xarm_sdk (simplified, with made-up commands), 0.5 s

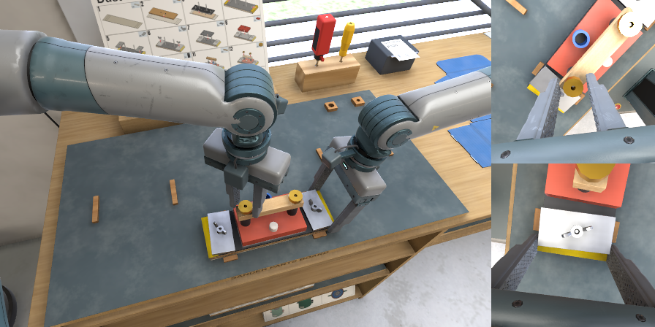R 434 -136 36, -1 21 -98, 100 1 -1, 94. L 438 48 127, -1 0 -100, -67 -74 0, 37. Base. Camera 161 124 632, 59 -16 -79, -26 -96 0
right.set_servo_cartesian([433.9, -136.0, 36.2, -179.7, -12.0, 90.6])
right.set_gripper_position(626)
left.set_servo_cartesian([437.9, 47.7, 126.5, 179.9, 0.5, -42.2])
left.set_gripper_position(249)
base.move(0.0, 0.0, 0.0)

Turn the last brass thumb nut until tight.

right.set_servo_cartesian([434.5, -136.2, 36.2, -179.8, -12.0, 90.7])
right.set_gripper_position(543)
left.set_servo_cartesian([438.1, 50.6, 127.3, 180.1, 0.3, 30.5])
base.move(0.0, 0.1, 0.0)
